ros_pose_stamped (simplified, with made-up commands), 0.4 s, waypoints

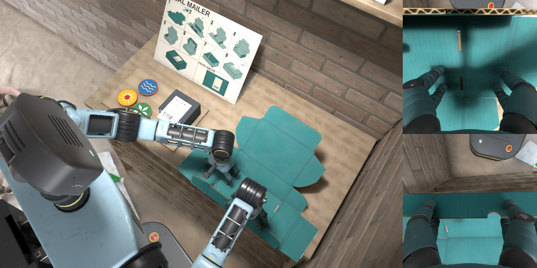R 414 -149 856, 5 0 -100, -21 98 -1, 112, tips 19 -67 131, 19 66 131, -19 66 131, -19 -66 131. L 454 27 816, 1 0 -100, -21 98 0, 85, tips 19 50 131, 19 -51 131, -19 -50 131, -19 50 131. Base. Camera 117 -311 1989, 28 38 -88, 79 -61 -1
right_pose: {position: {x: 0.4144, y: -0.1487, z: 0.8556}, orientation: {x: -0.105, y: 0.994, z: 0.000, w: 0.024}}
right_gripper: {position: 0.1117}
right_thumb: {thumb_x: 0.0187, thumb_y: -0.0667, thumb_z: 0.1310}
right_index: {index_x: 0.0186, index_y: 0.0661, index_z: 0.1309}
right_middle: {middle_x: -0.0186, middle_y: 0.0658, middle_z: 0.1312}
right_ring: {ring_x: -0.0186, ring_y: -0.0658, ring_z: 0.1312}
left_pose: {position: {x: 0.4538, y: 0.0275, z: 0.8162}, orientation: {x: -0.106, y: 0.994, z: 0.000, w: 0.003}}
left_gripper: {position: 0.0847}
left_thumb: {thumb_x: 0.0187, thumb_y: 0.0503, thumb_z: 0.1310}
left_index: {index_x: 0.0186, index_y: -0.0506, index_z: 0.1309}
left_middle: {middle_x: -0.0186, middle_y: -0.0501, middle_z: 0.1311}
left_ring: {ring_x: -0.0186, ring_y: 0.0505, ring_z: 0.1313}
base: {forward: 0.0000, left: 0.0000, turn_left: 0.000}

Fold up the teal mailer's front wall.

right_pose: {position: {x: 0.4289, y: -0.1458, z: 0.8512}, orientation: {x: -0.100, y: 0.995, z: -0.003, w: 0.000}}
right_thumb: {thumb_x: 0.0187, thumb_y: -0.0659, thumb_z: 0.1310}
right_index: {index_x: 0.0186, index_y: 0.0653, index_z: 0.1312}
right_middle: {middle_x: -0.0186, middle_y: 0.0657, middle_z: 0.1312}
right_ring: {ring_x: -0.0186, ring_y: -0.0657, ring_z: 0.1312}
left_pose: {position: {x: 0.4534, y: 0.0280, z: 0.8050}, orientation: {x: -0.102, y: 0.995, z: -0.001, w: -0.001}}
left_gripper: {position: 0.0863}
left_thumb: {thumb_x: 0.0186, thumb_y: 0.0502, thumb_z: 0.1311}
left_index: {index_x: 0.0186, index_y: -0.0526, index_z: 0.1319}
left_middle: {middle_x: -0.0186, middle_y: -0.0551, middle_z: 0.1311}
left_ring: {ring_x: -0.0186, ring_y: 0.0499, ring_z: 0.1312}
base: {forward: 0.0001, left: 0.0000, turn_left: 0.000}
